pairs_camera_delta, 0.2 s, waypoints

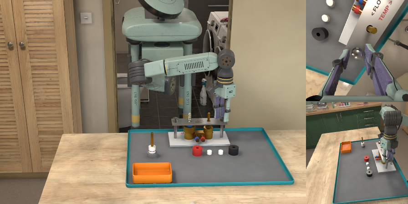R 291 57 1855, 0 92 38, -48 -33 81, 34. Base. Camera 879, 0 -92 -38

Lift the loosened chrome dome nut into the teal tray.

position x=+0 y=+0 z=+0 grip=-34 | base forward=+0 left=+0 turn_left=+0.0
